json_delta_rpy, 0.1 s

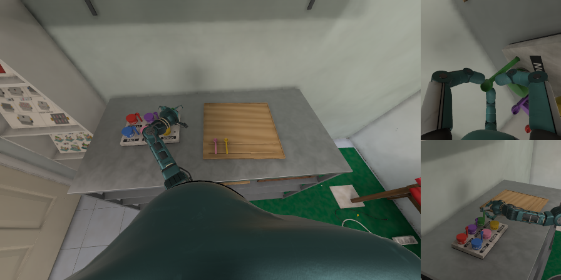R 710 72 101, 87 -14 -47, -9 89 -45, 23, tips 0 -21 136, 15 9 134, -18 11 136. Base. Camera 98 -15 689, 53 -11 -84, -21 -98 0

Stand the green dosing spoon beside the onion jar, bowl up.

{"arm": {"position": {"x": 0.0, "y": 0.0, "z": -4.5}, "rotation": {"roll": -0.3, "pitch": 0.1, "yaw": 0.0}, "grip": 0.06}}
